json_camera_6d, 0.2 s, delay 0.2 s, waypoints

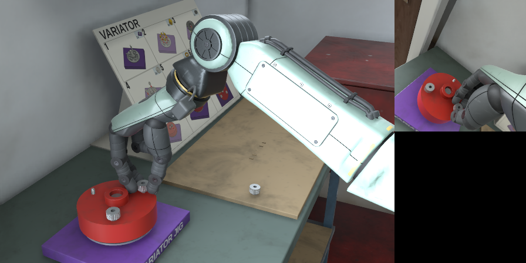R -84 77 727, 0 90 43, -90 -18 39, 13, tips 20 40 149, 31 70 151, 8 74 150, -13 49 80. Camera 1278, 0 -90 -43
{"arm": {"position": [-0.084, 0.077, 0.727], "rotation": [-0.426, 0.390, -0.816, -0.905, -0.181, 0.385], "gripper": 0.013, "thumb": [0.020, 0.040, 0.149], "index": [0.031, 0.070, 0.151], "middle": [0.008, 0.074, 0.150], "ring": [-0.013, 0.049, 0.080]}}

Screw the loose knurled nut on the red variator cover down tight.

{"arm": {"position": [-0.084, 0.079, 0.727], "rotation": [-0.793, 0.263, -0.550, -0.610, -0.340, 0.716], "gripper": 0.000, "thumb": [0.021, 0.060, 0.143], "index": [0.029, 0.062, 0.147], "middle": [0.008, 0.063, 0.146], "ring": [-0.013, 0.049, 0.074]}}
